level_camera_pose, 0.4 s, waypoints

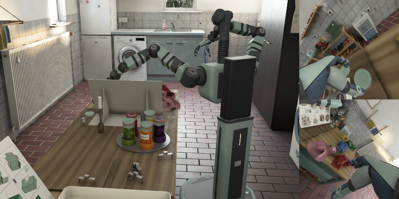R 370 387 2168, 1 100 0, -97 1 25, 81, tips 13 -10 103, 18 89 104, 3 90 105, -11 90 102. L -313 649 1918, 0 100 0, 96 0 28, 72, tips 13 3 104, 20 -82 105, 5 -82 105, -8 -34 55. Base. Camera 720, 0 31 95, 100 0 0
R593597792501600500403501525081t500500500i500500500m500500500r500500500 L422662730500600500596500528072t500500500i500500500m500500500r500500500 B500500500

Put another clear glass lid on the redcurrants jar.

L422674729500600500596500528072
